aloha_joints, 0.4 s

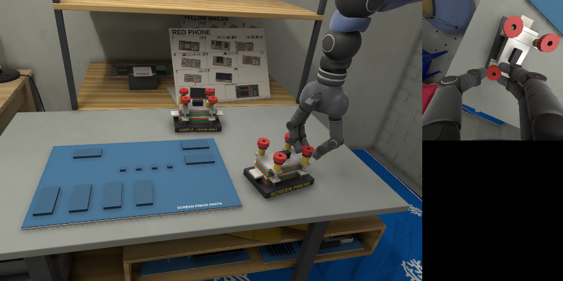R joints 125 57 -127 138 -72 6 160, 524 -320 121, 1 0 -100, 99 11 1, 21, tips 0 -22 177, 15 21 178, -15 20 179. Torso joints 633. Base. Camera 170 296 522, 66 -54 -52, -60 -80 7
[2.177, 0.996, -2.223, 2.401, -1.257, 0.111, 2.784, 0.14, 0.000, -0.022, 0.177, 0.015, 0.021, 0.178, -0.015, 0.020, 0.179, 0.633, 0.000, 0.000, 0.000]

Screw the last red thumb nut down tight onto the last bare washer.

[2.173, 0.998, -2.219, 2.401, -1.261, 0.112, 2.643, 0.21, 0.000, -0.028, 0.177, 0.015, 0.028, 0.178, -0.015, 0.028, 0.179, 0.633, 0.000, 0.000, 0.000]
